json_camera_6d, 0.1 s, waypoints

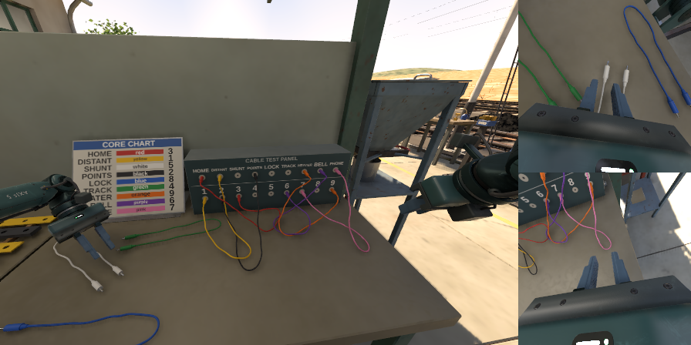R 335 78 394, -3 46 89, 100 -3 4, 26. L -430 213 500, 57 82 6, -48 39 -79, 26. Base. Camera 465, 0 -90 -43
{"right": {"position": [0.335, 0.078, 0.394], "rotation": [-0.044, -0.888, 0.457, 0.999, -0.027, 0.044], "gripper": 0.026}, "left": {"position": [-0.430, 0.213, 0.500], "rotation": [0.667, -0.420, -0.615, -0.481, 0.387, -0.786], "gripper": 0.026}, "base": [0.000, 0.000, 0.000]}

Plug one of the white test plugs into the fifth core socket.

{"right": {"position": [0.335, 0.078, 0.394], "rotation": [-0.044, -0.889, 0.456, 0.999, -0.029, 0.039], "gripper": 0.026}, "left": {"position": [-0.403, 0.243, 0.495], "rotation": [0.667, -0.420, -0.615, -0.481, 0.387, -0.786], "gripper": 0.026}, "base": [0.000, 0.000, 0.000]}
